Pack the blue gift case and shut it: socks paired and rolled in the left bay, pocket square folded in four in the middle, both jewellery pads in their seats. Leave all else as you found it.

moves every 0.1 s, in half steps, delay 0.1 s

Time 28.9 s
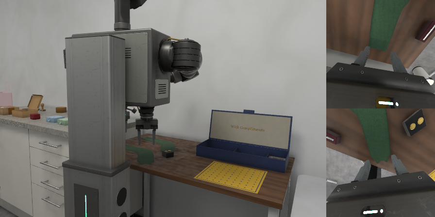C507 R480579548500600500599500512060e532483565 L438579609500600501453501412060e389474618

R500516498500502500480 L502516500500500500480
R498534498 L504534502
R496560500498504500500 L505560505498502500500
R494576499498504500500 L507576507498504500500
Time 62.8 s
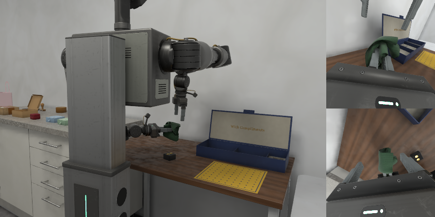C507 R525552602496599516526517405105e571467552 L514569600596500527527511404012e419567526

hold
hold
hold
R496516498
R492534497
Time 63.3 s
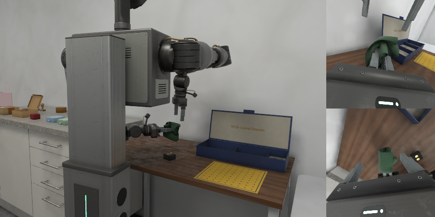C507 R524552602496599516526517405105e571467552 L514569600596500527527510404012e419567526

R487560494502502500500
R482572496
R483582492
R485574494
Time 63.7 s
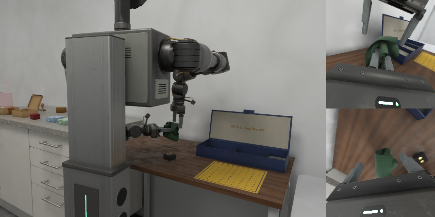C507 R522564601496598517525517405105e569474553 L514569600596500527527510404012e419567526

R489560495
R492540499500500500460
R496522502500500500460
R498508504500500500460
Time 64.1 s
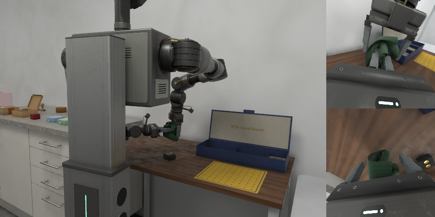C507 R520575600496599517525517405093e567483554 L514569600596500527527510404012e419567526

R500500504500500500460
R500498502500500500460
R500498500500500500460
R498500500502500500490
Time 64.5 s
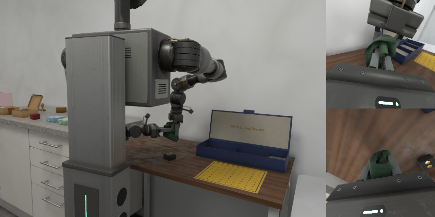C507 R520576601496599517525517405036e566484554 L514569599596500527526510404012e419567526

R498500500500500500490
R500502496500498500491
R500500498500498500490
R500500498500500500490
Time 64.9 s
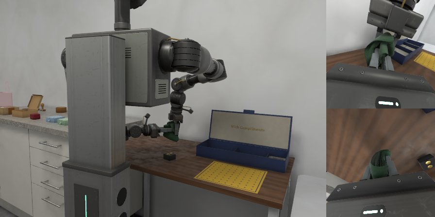C507 R519576601496598517526518405024e566484554 L514569599596500526526510404012e419567526

R500500496498500500491
R500502496498500500491
R500500498500500500490
R500500498500500500492
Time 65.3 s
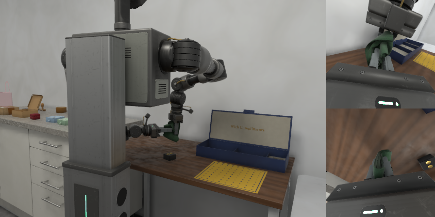C507 R519575601496598517525518405015e566484554 L514569599597500526526510404012e419567526

R500502496500500500493 L497498506
R500502496498500500493
R501502494498500500494
R501502494498498500494
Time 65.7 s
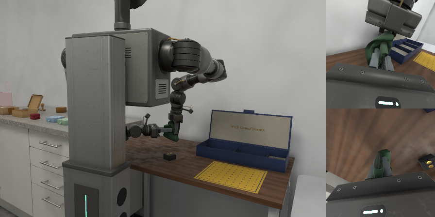C507 R519575601496598517525518405012e566484554 L514569599597500526525510404012e419568526

hold
hold
hold
L497498506500498500510
L495498505500498500504
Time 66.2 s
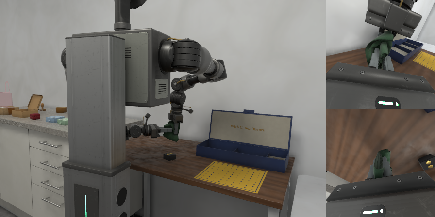C507 R519575601495598517525518405012e566484554 L514569599597500526525510404012e419568526

hold
R502500498 L496500502
R512500499 L490500501
R524500503 L482498500
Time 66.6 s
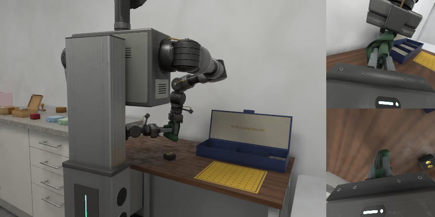C507 R519576601495598517526518405012e566484554 L514569599597500526526510404017e419568526

R541500507 L470500496e488502482
R555500513 L461500491e493502475
R563500516e526488485 L465500490e499500476
R561496515500502500500 L477500491e502500484
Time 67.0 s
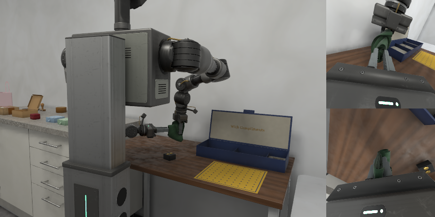C507 R527576603495599517526517405012e570484552 L508569598596500526526510404016e417568524

R566480518 L488500497
R573464515500504500500 L494500499502500500540
R589448497504518498500 L496498502511502507540
R602448472508534499500 L492494499522506515540
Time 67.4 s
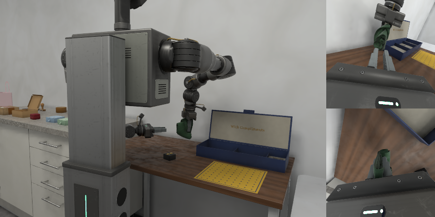C507 R541571606496598517524518405012e575480549 L505569597596500526526511404016e417568522

R609462447514550498500 L486486500539512529538
R609482433518560498500e590490410 L482484500554518539500
R610492425519564496500 L477482503561520544500
R610496427519564496500 L473484505563522544500
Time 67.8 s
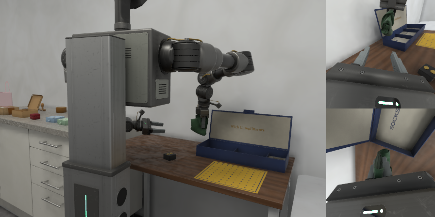C507 R560565597504597526495526404012e592476534 L503567598597512521515537408060e411569528

R605504434518560498500 L473482505565524544500
R598522443516554498500 L473482505565526544500
R574548469510538497500 L473480505563528544500
R549570496506520499500 L471480507561532544500e442464616
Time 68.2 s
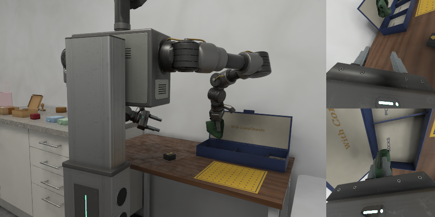C507 R583567582519592534455539419012e604478516 L497563598592536515480577439060e402568542

R525584513502508498500 L471482509559536542500e422442642
R514584516 L469482508557540541500e416416663
R503574506 L469480504555544541500e429390669
R498558496 L469480502551548541500e450372661
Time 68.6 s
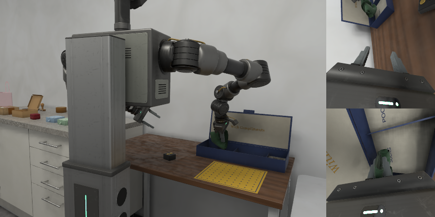C507 R589583584522592533451540423012e604488515 L491559600582556513446583482060e389557569

R492548487 L471478503549552540500e472356650
R488544484 L469480502546554540500e492350632
R490534487 L469480504542558539500e506346614
R493524491500500502538 L467480504540562539500e517346595
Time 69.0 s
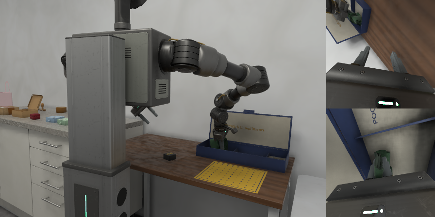C507 R587593582522592534451540423012e603494515 L485555600568573509429562531060e382530598

R497512494 L467478504536566537500e525348574
L468476502532568536500e529348560
L469476502528568536500e533352546
R500496502 L469476502524570535500e540360533
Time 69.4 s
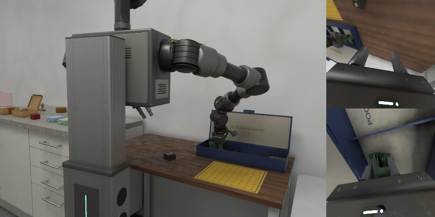C507 R587595581521592534451540423042e602496514 L479551601550587503441532574060e386501614

L468476502522572535500e544370521
R498494500 L468476502518572532500e545382510
R495478491500498498500 L467474504516574532500e550386502
R490456483 L467474504514574532500e553394496
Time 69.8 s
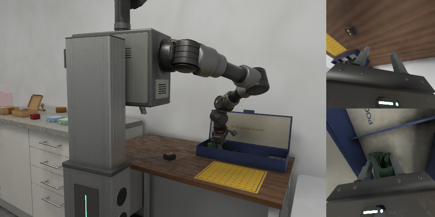C507 R587594581521592534451540423050e603496515 L472546602529596497480509598060e393475619

R481422472498496498500 L467474506512574534500e562394489
R472398462496492498510 L469476504510568531500e562406483
R452384462493476495500 L475480505509556525500e555428482
R437392468487456492500 L481486504506540517500e534452486
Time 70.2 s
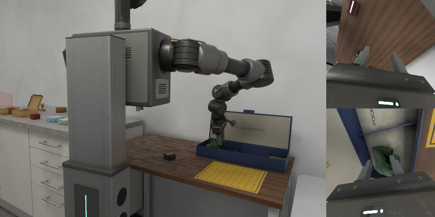C507 R583581576521592534454540421050e606488512 L467542603508600496523502597060e405454617

R415414484479430487500 L490492503503522508500e521472491
R402442498472412482500
R394464509468400480500e444448592 L498502502
R393474515468396480500e427438602
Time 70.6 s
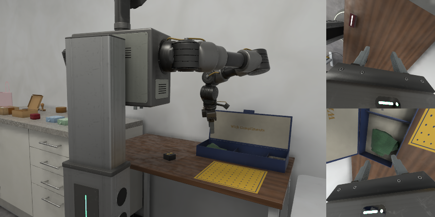C507 R565562572514595529504529404060e603475518 L464540604500600499541501591060e409447615

R397480516470394480500e422440595
R398478514474394483500 L502500500
R398478514475396487500 L513504508500510500500
R398478514477396491500 L530512520500524500500
